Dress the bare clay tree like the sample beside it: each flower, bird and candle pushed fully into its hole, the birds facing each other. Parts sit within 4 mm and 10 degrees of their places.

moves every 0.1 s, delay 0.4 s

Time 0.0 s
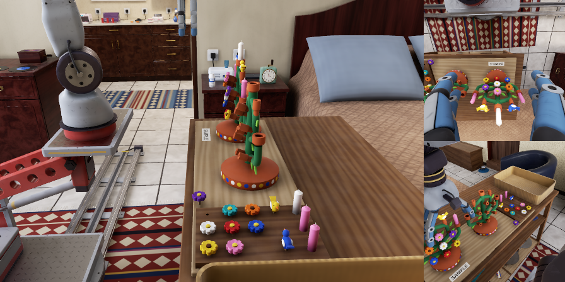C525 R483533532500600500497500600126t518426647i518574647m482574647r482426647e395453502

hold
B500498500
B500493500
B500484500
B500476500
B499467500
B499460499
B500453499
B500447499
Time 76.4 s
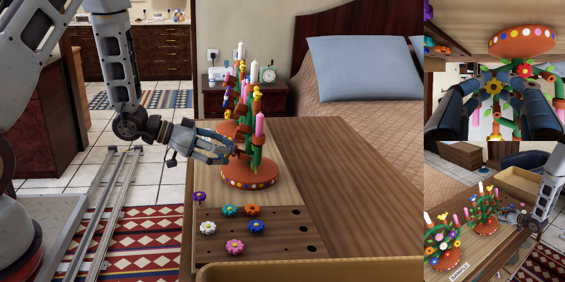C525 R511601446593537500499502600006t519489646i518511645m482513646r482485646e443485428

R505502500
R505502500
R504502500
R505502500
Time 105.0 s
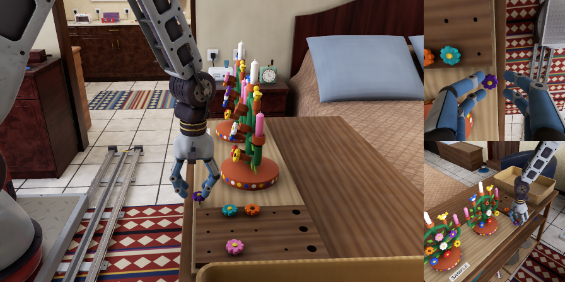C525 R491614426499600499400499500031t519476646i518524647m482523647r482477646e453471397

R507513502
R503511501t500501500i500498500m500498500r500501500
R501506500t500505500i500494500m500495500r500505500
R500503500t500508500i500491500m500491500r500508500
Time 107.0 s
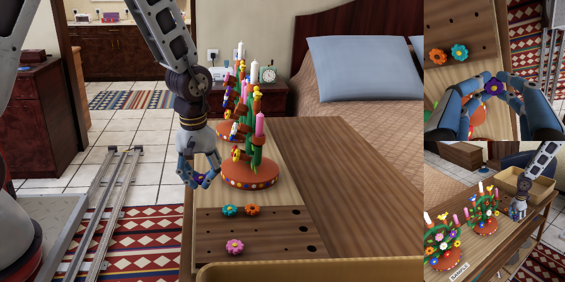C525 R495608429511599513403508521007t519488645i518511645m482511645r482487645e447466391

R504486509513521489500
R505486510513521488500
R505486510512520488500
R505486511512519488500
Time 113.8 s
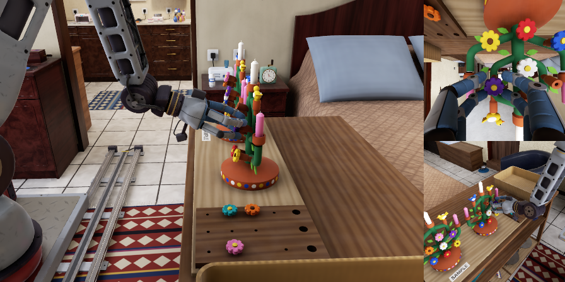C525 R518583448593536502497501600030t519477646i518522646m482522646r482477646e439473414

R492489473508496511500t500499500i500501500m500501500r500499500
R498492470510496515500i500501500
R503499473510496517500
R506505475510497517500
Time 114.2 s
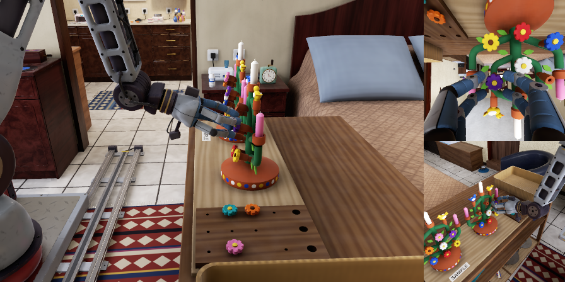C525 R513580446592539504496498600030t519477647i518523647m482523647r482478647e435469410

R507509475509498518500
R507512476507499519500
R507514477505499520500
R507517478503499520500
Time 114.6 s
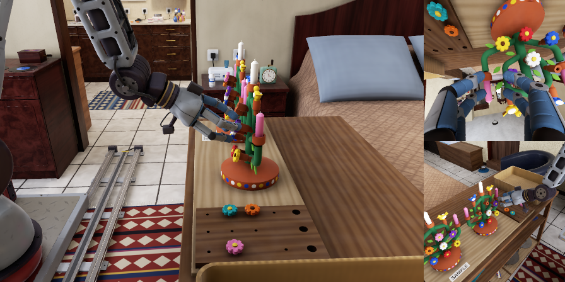C525 R513579435581556516493483598031t519476647i518524647m482524647r482477647e433461391

R508517479502500520500
R508519480500500520500
R509519483499499520500
R510520485497498520500
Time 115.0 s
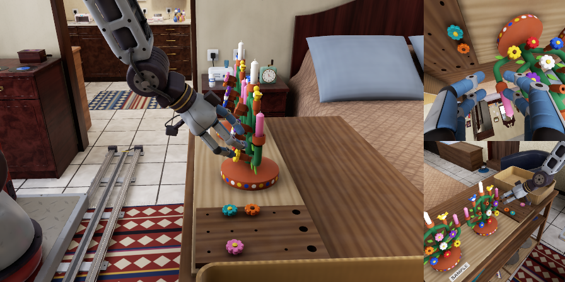C525 R515585425563574523497473596031t519476647i518524647m482524647r482477647e435459381

R510521486495498519500
R510522487493497519500
R511522491492496518500
R512522494490495517500
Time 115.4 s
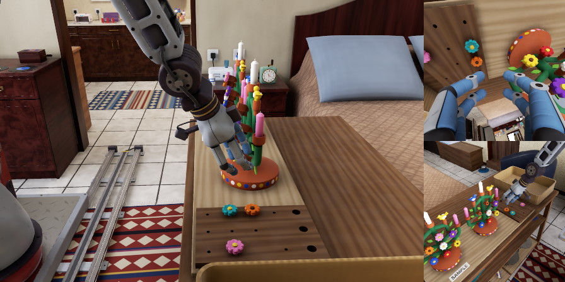C525 R518593418540589523503474596031t519476647i518524647m482524647r482477647e443461379

R511522497489495515500
R509522499489496513500
R507522500490496510500
R505520501494497507500
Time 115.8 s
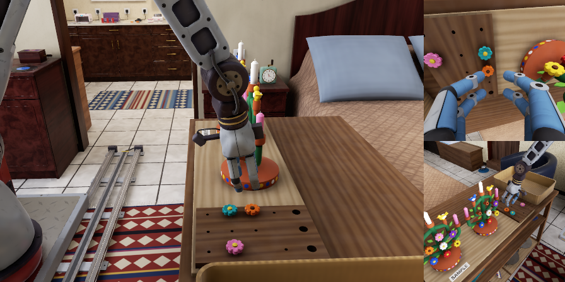C525 R522602414515598514503486599031t519476647i518524647m482524647r482477647e457468382

R503517501497499504500
R501512501
R499507501
R499503500
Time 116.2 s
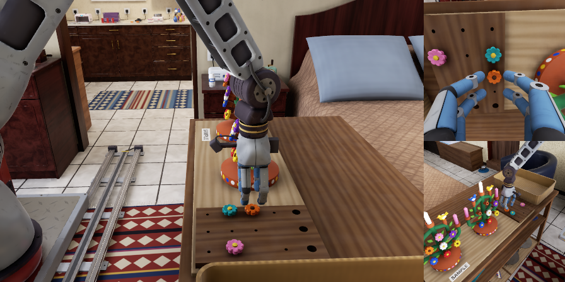C525 R524611413500600501499499600031t519476647i518524647m482524647r482477647e468476388

hold
hold
hold
R500506500500499499500
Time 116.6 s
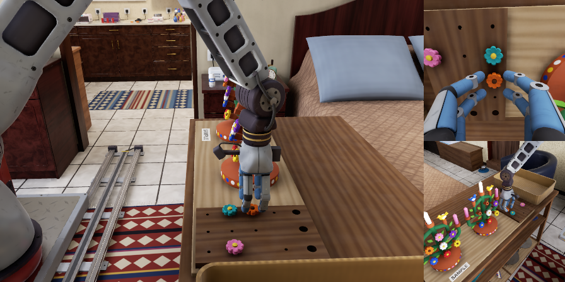C525 R524614413499600500499500600031t519476647i518524647m482524647r482477647e470479389

R500512500
R500514500
R500509500
R500505500
hold
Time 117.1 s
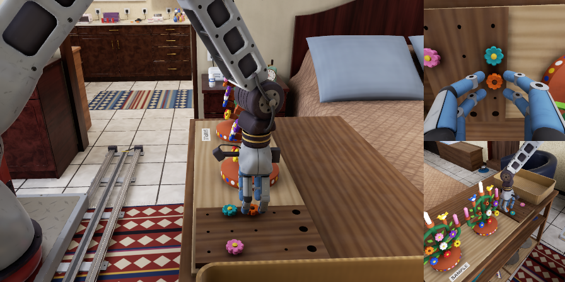C525 R524617413499600500498500600031t519476647i518524647m482524647r482477647e471480390

hold
Rt500502500i500498500m500498500r500502500
Rt500505500i500494500m500494500r500506500
Rt500508500i500491500m500491500r500509500
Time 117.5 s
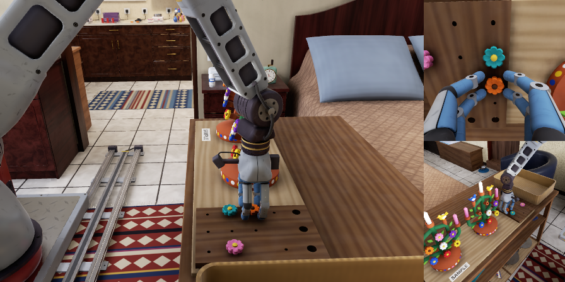C525 R524619413499600500498500600031t519476647i518524647m482524647r482477647e473481390

Rt500510500i500489500m500489500r500511500
Rt500502499i500496499m500496499r500504499
Rt500505497i500491496m500491496r500509496
Rt500508496i500486493m500486493r500514493
Rt500511496i500485493m500484493r500516493
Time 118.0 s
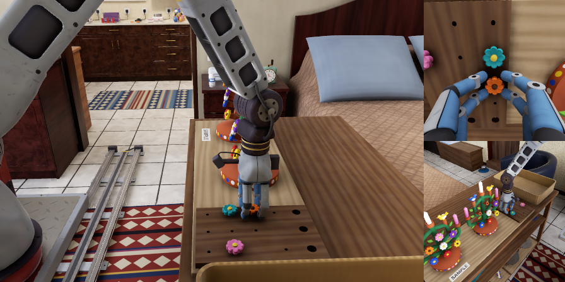C525 R524619413499600500498500600016t519484647i518516647m482516647r482484647e473481390

R500498500r500516493
R500490500i500487495
R498481502501500499500
R490474508505500496500t499505499i500491497m500491497r500511496
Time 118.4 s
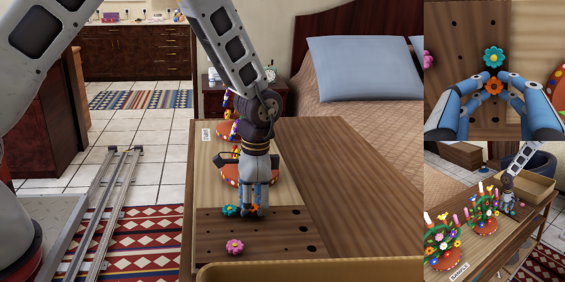C525 R524619413499600500498500600010t519487645i518513645m482513645r482486645e473481390

R481471515508499492500
R476474520511500488500t499505498
R477479523513501486500i500490496m500490496
R479483525513500484500
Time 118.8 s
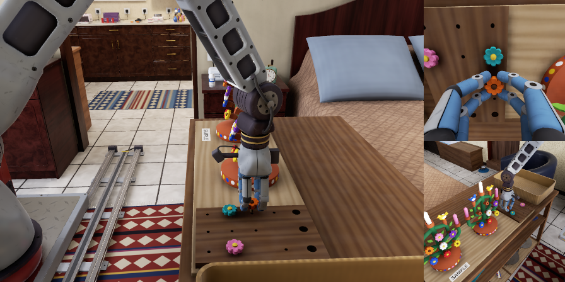C525 R523613414502600503498497600009t519487645i518513645m482513645r482486645e468477389

R480483527510500483500
R481484530508499482500
R483484532506499481500
R486484533504498480500
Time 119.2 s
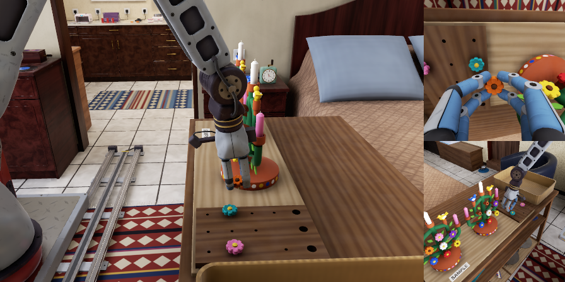C525 R514604424520596519496481598010t519487645i518513645m482513645r482486646e453467386

R487484534501498479500
R488484534499499479500
R490485534498499479500
R492486534497500480500
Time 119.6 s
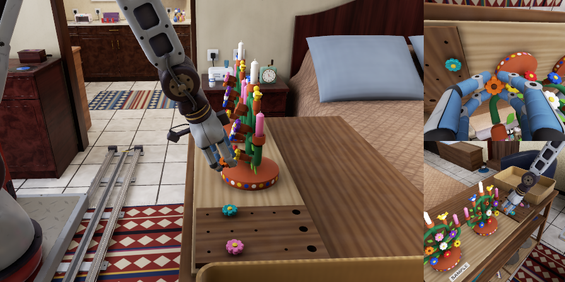C525 R508597437544585527489475596010t519487645i518513645m482513645r482486646e442463389

R493486534496501480500
R494486533494503480500
R496486533494505480500
R498487532494506481500t499506497m500489496r500513495
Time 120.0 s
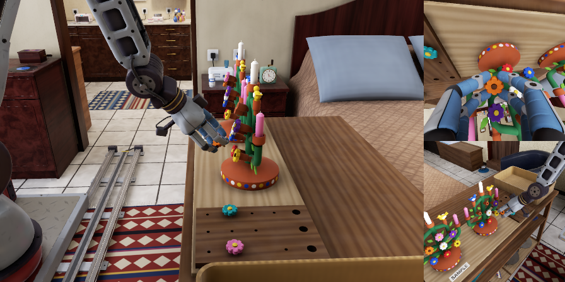C525 R505591451566570526481482597010t519487645i518513645m482513645r482486646e435464398

R500487532494508482500
R503487532496509484500m500490496r500512495
R505488532498509487500i500489496m500489496
R509492523500507492500t500505498i500490496m500490496
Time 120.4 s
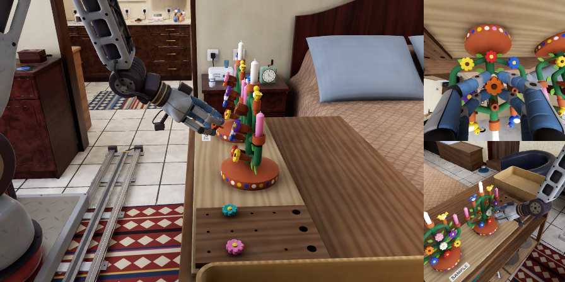C525 R503585464584552516484495599010t519487645i518513645m482513645r482486646e431470412

R511497514501503496500
R512500506
R508501502
R504501500
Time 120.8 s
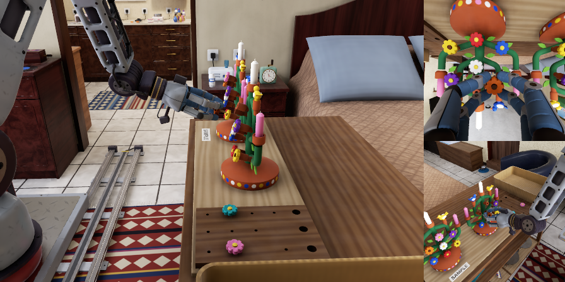C525 R505580475593536503496502600010t519487645i518513645m482513645r482487645e429478425

R501501500
hold
hold
hold
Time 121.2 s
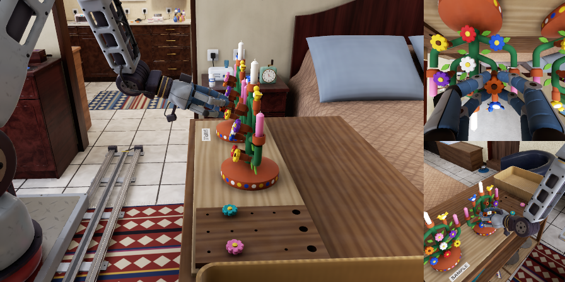C525 R509580476594535503496501600010t519487645i518513645m482513645r482487645e431479426

R501500500500501500500
R503500500500501501500
R505501501500501501500
R506501501500501501500
R506502501
R505502500
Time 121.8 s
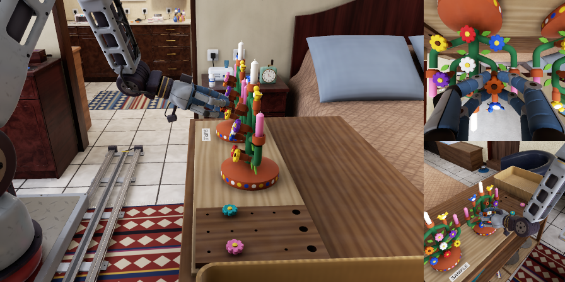C525 R509580477594535503497501600010t519487645i518513645m482513645r482487645e431479426

R505502500
R505502500
R505502500
R504502500
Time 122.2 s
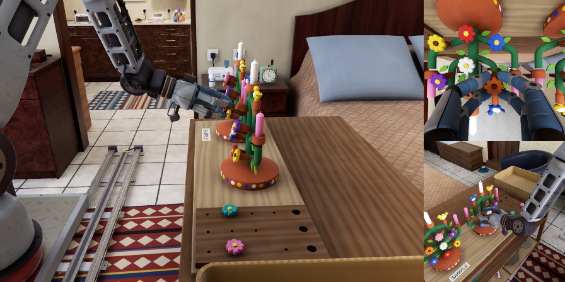C525 R512581477593536502498501600010t519487645i518513645m482513645r482487645e433480426

R504502500
R505502500
R505502500
R505502500
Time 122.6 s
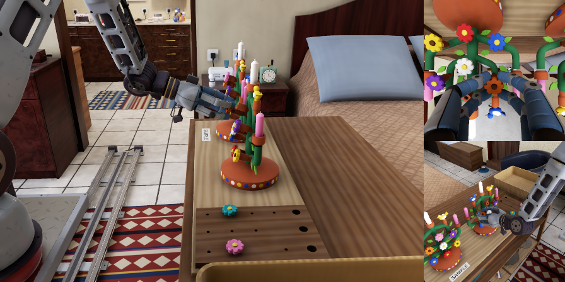C525 R514581477593536502498501600010t519487645i518513645m482513645r482487645e434481427

R505502500
hold
Rt499507497i501488495m501487495r501514494
Rt499508497i501487495m501485494r501516493
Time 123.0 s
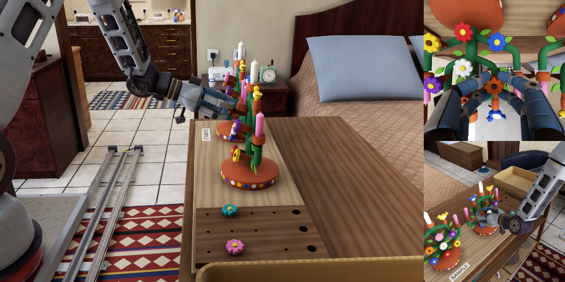C525 R515582477593536502498501600010t519487645i518513645m482513645r482487645e435481427

Rt499509496i501485494m501484493r501517492
hold
R500500500
hold
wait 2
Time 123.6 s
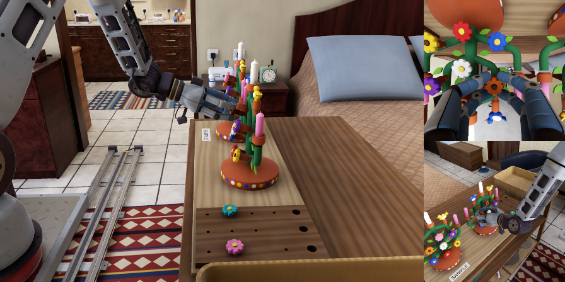C525 R516582477593536502498501600008t519488645i518512645m482513645r482487645e436482427

Rt500506498i500490496m500489496r500512495
Rt500502499i500497499m500497499r500504499
Rt500499500i500501500m500501500r500499500
hold
Rt500499500
Rt500499500i500501500m500501500r500499500
Rt500496500i500503500m500503500r500497500
